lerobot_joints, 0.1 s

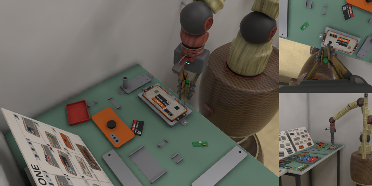R joints -11 -12 28 111 0 54 165, 431 80 955, -1 0 -100, 44 -90 0, 10. Torso joints 94. Base. Camera 843 512 1567, -33 -61 -72, -86 51 -4
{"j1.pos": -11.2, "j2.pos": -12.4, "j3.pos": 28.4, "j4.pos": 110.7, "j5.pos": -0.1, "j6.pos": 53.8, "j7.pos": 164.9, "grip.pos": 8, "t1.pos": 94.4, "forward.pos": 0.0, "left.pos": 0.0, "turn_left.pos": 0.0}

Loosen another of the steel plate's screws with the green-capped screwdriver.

{"j1.pos": -11.3, "j2.pos": -12.3, "j3.pos": 28.5, "j4.pos": 110.7, "j5.pos": -0.1, "j6.pos": 53.6, "j7.pos": 164.9, "grip.pos": 0, "t1.pos": 94.4, "forward.pos": 0.1, "left.pos": -0.2, "turn_left.pos": 0.0}
